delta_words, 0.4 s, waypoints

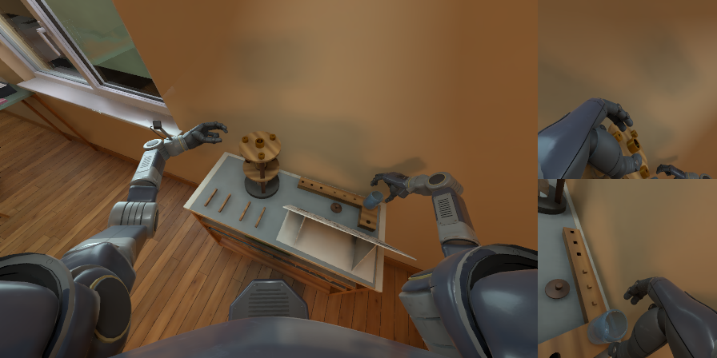R 484 667 399, 0 100 0, -30 0 95, 71, tips 15 4 125, 24 90 125, 6 89 125, -10 41 66, -22 39 60. L -181 462 529, 98 0 -19, -19 0 -98, 44, tips 14 -17 124, 24 -76 125, 6 -76 126, -10 -41 66, -21 -39 59. Base. Head -1 55. Camera 841, 0 82 57, 100 0 0

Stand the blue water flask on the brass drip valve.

R right 1 down 44 away 1 close 1t500500500i500500500m500500500r500500500l500500500 L right 0 tipaway 0 close 1t500500500i500500500m500500500r500500500l500500500 B500500500 E500500
